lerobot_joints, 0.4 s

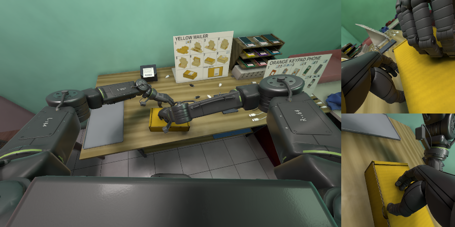R joints 81 24 -112 117 34 -55 71, 414 35 78, -1 -2 -100, 74 67 -2, 38, tips 11 16 104, 17 67 105, 4 65 105, -11 66 102, -23 68 92. L joints 70 28 -98 69 -44 45 105, 524 28 47, -11 -25 -96, -7 97 -24, 40, tips 13 -13 104, 18 -66 106, 4 -66 105, -10 -66 102, -23 -68 92. Torso joints 754. Base. Head 1 57. Camera 124 2 610, 54 1 -84, 1 -100 0
{"right_j1.pos": 81.0, "right_j2.pos": 24.3, "right_j3.pos": -111.5, "right_j4.pos": 116.5, "right_j5.pos": 34.4, "right_j6.pos": -55.1, "right_j7.pos": 71.4, "right_grip.pos": 47, "right_thumb_x.pos": 11.3, "right_thumb_y.pos": 15.5, "right_thumb_z.pos": 103.8, "right_index_x.pos": 17.4, "right_index_y.pos": 67.0, "right_index_z.pos": 105.3, "right_middle_x.pos": 3.6, "right_middle_y.pos": 64.9, "right_middle_z.pos": 105.2, "right_ring_x.pos": -10.6, "right_ring_y.pos": 66.1, "right_ring_z.pos": 101.6, "right_little_x.pos": -22.9, "right_little_y.pos": 67.8, "right_little_z.pos": 91.6, "left_j1.pos": 69.7, "left_j2.pos": 28.2, "left_j3.pos": -98.2, "left_j4.pos": 68.7, "left_j5.pos": -43.7, "left_j6.pos": 44.6, "left_j7.pos": 105.0, "left_grip.pos": 50, "left_thumb_x.pos": 12.6, "left_thumb_y.pos": -13.1, "left_thumb_z.pos": 104.1, "left_index_x.pos": 17.5, "left_index_y.pos": -65.9, "left_index_z.pos": 105.7, "left_middle_x.pos": 3.5, "left_middle_y.pos": -65.8, "left_middle_z.pos": 105.4, "left_ring_x.pos": -10.3, "left_ring_y.pos": -66.2, "left_ring_z.pos": 102.0, "left_little_x.pos": -22.6, "left_little_y.pos": -68.1, "left_little_z.pos": 91.7, "t1.pos": 753.8, "forward.pos": 0.0, "left.pos": 0.0, "turn_left.pos": 0.0, "pan.pos": 0.8, "tilt.pos": 57.1}

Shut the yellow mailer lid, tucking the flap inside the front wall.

{"right_j1.pos": 81.7, "right_j2.pos": 24.0, "right_j3.pos": -112.4, "right_j4.pos": 114.8, "right_j5.pos": 37.1, "right_j6.pos": -52.1, "right_j7.pos": 67.5, "right_grip.pos": 49, "right_thumb_x.pos": 11.9, "right_thumb_y.pos": 13.6, "right_thumb_z.pos": 104.6, "right_index_x.pos": 18.3, "right_index_y.pos": 63.3, "right_index_z.pos": 105.3, "right_middle_x.pos": 2.6, "right_middle_y.pos": 66.5, "right_middle_z.pos": 105.0, "right_ring_x.pos": -10.6, "right_ring_y.pos": 66.2, "right_ring_z.pos": 101.6, "right_little_x.pos": -22.9, "right_little_y.pos": 68.2, "right_little_z.pos": 91.7, "left_j1.pos": 69.7, "left_j2.pos": 28.2, "left_j3.pos": -98.2, "left_j4.pos": 68.7, "left_j5.pos": -43.7, "left_j6.pos": 44.7, "left_j7.pos": 105.0, "left_grip.pos": 49, "left_thumb_x.pos": 13.0, "left_thumb_y.pos": -13.9, "left_thumb_z.pos": 104.0, "left_index_x.pos": 17.8, "left_index_y.pos": -65.6, "left_index_z.pos": 105.8, "left_middle_x.pos": 3.5, "left_middle_y.pos": -65.4, "left_middle_z.pos": 105.0, "left_ring_x.pos": -10.3, "left_ring_y.pos": -66.6, "left_ring_z.pos": 102.0, "left_little_x.pos": -22.7, "left_little_y.pos": -68.5, "left_little_z.pos": 91.8, "t1.pos": 753.6, "forward.pos": 0.1, "left.pos": -0.1, "turn_left.pos": 0.0, "pan.pos": 0.7, "tilt.pos": 57.1}
